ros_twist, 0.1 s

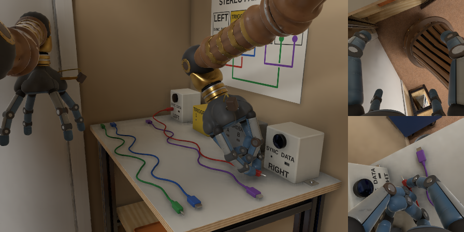R 588 -238 825, 5 -57 -82, -7 82 -57, 0, tips 0 18 152, 14 1 176, 0 -23 111, -13 2 176. L 313 247 861, -7 -15 -99, 11 -98 14, 195, tips 0 110 179, 110 0 179, 0 -110 179, -110 0 179. Base. Camera 1 -575 1127, 68 69 -26, 71 -70 0

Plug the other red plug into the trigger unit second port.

right_twist: {linear: {x: 0.012, y: 0.063, z: 0.094}, angular: {x: 0.01, y: 0.00, z: 0.25}}
right_gripper: {position: 0.000}
right_thumb: {thumb_x: 0.000, thumb_y: 0.000, thumb_z: 0.000}
right_index: {index_x: 0.000, index_y: 0.000, index_z: 0.000}
right_middle: {middle_x: 0.000, middle_y: 0.000, middle_z: 0.000}
right_ring: {ring_x: 0.000, ring_y: 0.000, ring_z: 0.000}
left_twist: {linear: {x: 0.000, y: 0.000, z: 0.000}, angular: {x: 0.00, y: 0.00, z: 0.00}}
left_gripper: {position: 0.195}
left_thumb: {thumb_x: 0.000, thumb_y: 0.000, thumb_z: 0.000}
left_index: {index_x: 0.000, index_y: 0.000, index_z: 0.000}
left_middle: {middle_x: 0.000, middle_y: 0.000, middle_z: 0.000}
left_ring: {ring_x: 0.000, ring_y: 0.000, ring_z: 0.000}
cmd_vel: {linear: {x: 0.000, y: 0.000}, angular: {z: 0.00}}
